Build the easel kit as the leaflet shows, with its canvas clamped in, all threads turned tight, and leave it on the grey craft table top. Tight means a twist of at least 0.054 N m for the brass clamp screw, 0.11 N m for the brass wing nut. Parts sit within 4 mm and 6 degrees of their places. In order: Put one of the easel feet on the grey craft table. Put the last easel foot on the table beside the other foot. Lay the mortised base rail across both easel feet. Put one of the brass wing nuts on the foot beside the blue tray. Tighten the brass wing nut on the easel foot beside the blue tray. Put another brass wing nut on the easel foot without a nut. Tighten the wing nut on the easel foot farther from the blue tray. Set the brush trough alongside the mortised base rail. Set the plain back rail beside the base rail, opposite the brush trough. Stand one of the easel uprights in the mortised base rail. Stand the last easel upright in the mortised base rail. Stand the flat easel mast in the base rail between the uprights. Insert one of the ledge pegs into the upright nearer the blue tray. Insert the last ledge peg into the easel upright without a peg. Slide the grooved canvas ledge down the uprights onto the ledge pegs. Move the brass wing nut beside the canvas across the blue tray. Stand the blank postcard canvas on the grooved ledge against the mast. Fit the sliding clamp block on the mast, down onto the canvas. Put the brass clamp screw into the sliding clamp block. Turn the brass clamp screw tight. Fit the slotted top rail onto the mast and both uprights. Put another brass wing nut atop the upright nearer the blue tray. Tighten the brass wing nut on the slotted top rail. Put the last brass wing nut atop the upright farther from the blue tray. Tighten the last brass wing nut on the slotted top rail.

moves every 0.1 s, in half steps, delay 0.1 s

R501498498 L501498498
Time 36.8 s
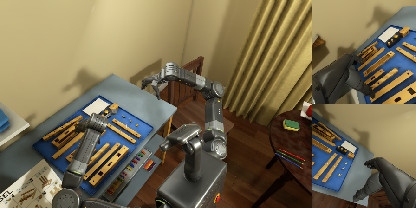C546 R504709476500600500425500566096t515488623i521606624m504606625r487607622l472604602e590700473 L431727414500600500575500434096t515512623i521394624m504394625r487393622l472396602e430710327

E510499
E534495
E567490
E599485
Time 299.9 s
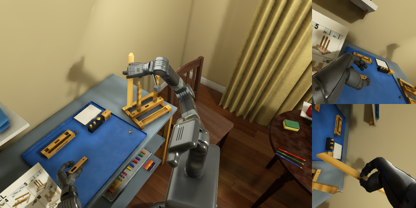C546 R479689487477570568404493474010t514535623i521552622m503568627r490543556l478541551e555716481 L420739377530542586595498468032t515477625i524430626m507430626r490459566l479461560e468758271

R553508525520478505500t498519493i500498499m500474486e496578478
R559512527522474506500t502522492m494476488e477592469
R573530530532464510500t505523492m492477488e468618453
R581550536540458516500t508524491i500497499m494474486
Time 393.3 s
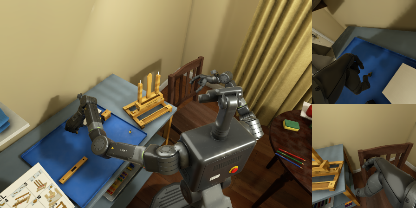C546 R581745534438576480468499595070t515504625i524589626m506589625r490540566l479539560e659752468 L395773456500600500583500556011t518471607i518435608m506457574r490460566l478461559e450730398

L500550498500502498500
L502540500500502500500
L502522498
hold
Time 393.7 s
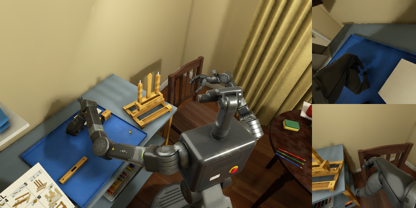C546 R581745534438576480468499595070t515504625i524589626m506589625r490540566l479539560e659752468 L395781456501600500583499555011t518471607i518435608m506457574r490460566l478461559e452733398

L500498498
hold
hold
Lt500495500i500505501
hold
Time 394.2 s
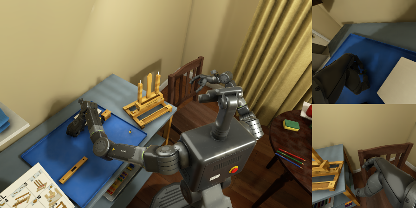C546 R581745534438576480468499595070t515504625i524589626m506589625r490540566l479539560e659752468 L395783456500600500584499555010t518471607i518435607m506457574r490460566l478461559e452734398

Li500505500
Lt500498500i501505500
Li501505500
Lt500501500i500501500
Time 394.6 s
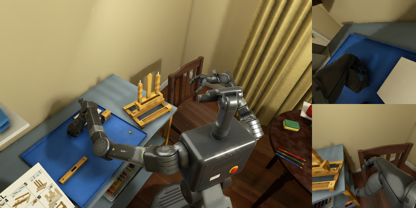C546 R581745534438576480468499595070t515504625i524589626m506589625r490540566l479539560e659752468 L395783456500600501584499555002t518466607i518441608m506457574r490460566l478461559e452734398

Lt500500498i500501498m500500499
Lt500497497i500503497m500500497r500500497l501499498
Lt500497498i500503498
Lt500498500i500502500m500500497r500500497l501500497
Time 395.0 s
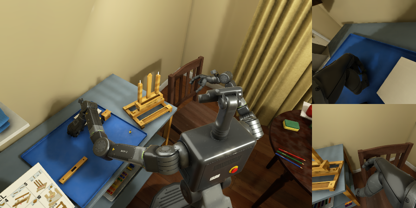C546 R581745534438576480468499595070t515504625i524589626m506589625r490540566l479539560e659752468 L395783456501600500584499555002t518466605i519443607m507457573r490460564l479461558e452734398

Lt500499500m500500497r500500497l500500498
Lm500500497l500500498
Lr500499498
L500496498
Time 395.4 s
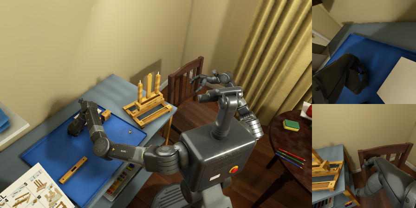C546 R581745534438576480468499595070t515504625i524589626m506589625r490540566l479539560e659752468 L395783456500600500584499555002t518466606i518443608m507457569r490460561l479461555e452734398

L500488498
L504478499
L516458501500508500500
L534446505498518500500
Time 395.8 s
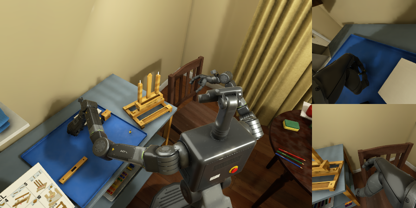C546 R581745534438576480468499595070t515504625i524589626m506589625r490540566l479539560e659752468 L395782456500600501584499555001t518466606i518443608m507457568r490459560l479461555e451733398

L565446511498534498500e483492462
L595458515496548497500e483498452
L615474519498560498500t500498499i500503499l500499499
L624488521502566498500i501504498m500499499
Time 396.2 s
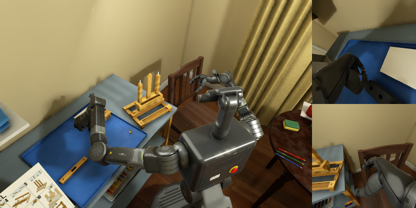C546 R581745534438576480468499595070t515504625i524589626m506589625r490540566l479539560e659752468 L409771458501600499595500531001t518466606i518443608m507457568r490459560l479461555e448732390

L627498527504568499500t501497499m500499498r500499499l500499499
L626506531504568499500t501496499i501505498m500500497r500499498l500499498
L623514539502566498500m500500497r500499497e504512493
L616522541500562498500t500495498m500500497l500499498e507512505
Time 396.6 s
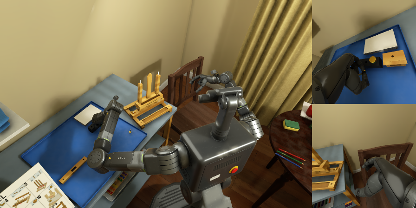C546 R581745534438576480468499595070t515504625i524589626m506589625r490540566l479539560e659752468 L434771464501600501599500485002t518466606i519443608m507456566r490458559l478459553e448735382

L596532539498552500500m500499498r499499498
L576540529498540500500
L542540516500522500500t500496498
L519534506500510498500t500497499i500503499m500500502r500501501l501501501
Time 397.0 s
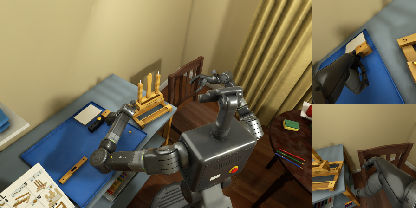C546 R581745534438576480468499595070t515504625i524589626m506589625r490540566l479539560e659752468 L452778471500600499588499453002t518466607i519443608m507455563r490457557l478458552e450738384

L504524501m500501503r500501502l501501502
L500514500m500501503r500501503
Lt501497499i501503498
hold
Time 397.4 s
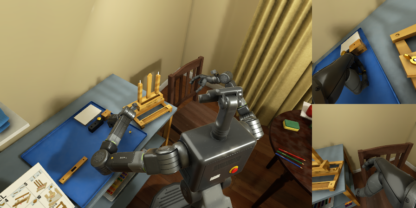C546 R581745534438576480468499595070t515504625i524589626m506589625r490540566l479539560e659752468 L453783472501600499587498451002t518466607i518443609m507456566r490458559l479459554e451740384

L500500498
hold
hold
Lt500499499i500501499
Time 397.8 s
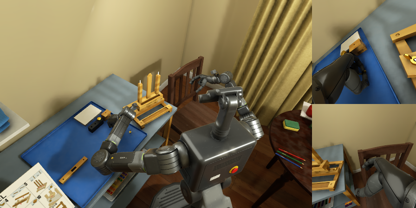C546 R581745534438576480468499595070t515504625i524589626m506589625r490540566l479539560e659752468 L453783472501600499587498451002t518466607i519443608m507456567r490458560l479459554e451740384

Lt500501500i500501500
Li500499500
Lt500502500i500498500
Lt500503500i500497500
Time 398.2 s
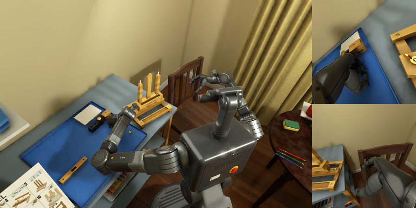C546 R581745534438576480468499595070t515504625i524589626m506589625r490540566l479539560e659752468 L453783472501600499587498451003t518467607i519443608m507456567r490458560l479459554e451741384

Lt500503500i500496500
Lt500505500i499491500m500500503r500500502l500500502
Lt499502500i498490500m500500505r500500503l500502503
Li498492500m500500505
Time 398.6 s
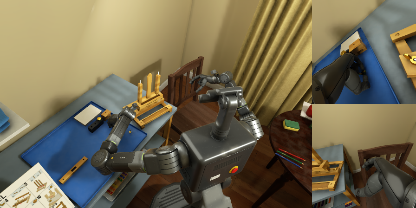C546 R581745534438576480468499595070t515504625i524589626m506589625r490540566l479539560e659752468 L453783472501600499587498451011t518472607i518436607m507456568r490458561l478460555e451741384

Lm500500504r500500502l501501503
Lr500500502
Lr500500502
L500496498i499501501m500500501l500500501
L500490498r500501501l500500501
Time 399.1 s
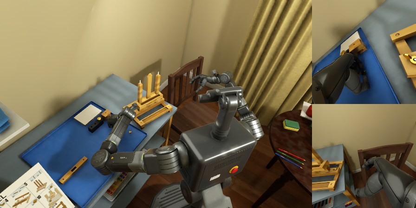C546 R581745534438576480468499595070t515504625i524589626m506589625r490540566l479539560e659752468 L453783472501600499587498451013t517472607i517431607m507456573r490459564l479461559e451741384

L500478498i499502501r500501501
L500460498i500503500
L500452498r500501501
L500454498
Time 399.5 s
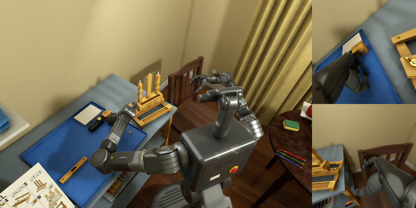C546 R581745534438576480468499595070t515504625i524589626m506589625r490540566l479539560e659752468 L453778472501600499587498451012t517472607i517433608m507456574r490459565l479461559e450739384

L500470498
hold
hold
hold
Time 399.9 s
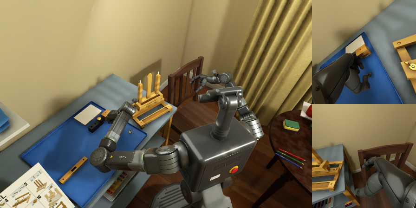C546 R581745534438576480468499595070t515504625i524589626m506589625r490540566l479539560e659752468 L453773472501600499587498451011t517472607i517434608m507456574r490460566l479461559e449737385

L504484503502506502500
L506470509501512506500
L497452526501518506500e494476519
L485446544501520504500
L467450565500516500500
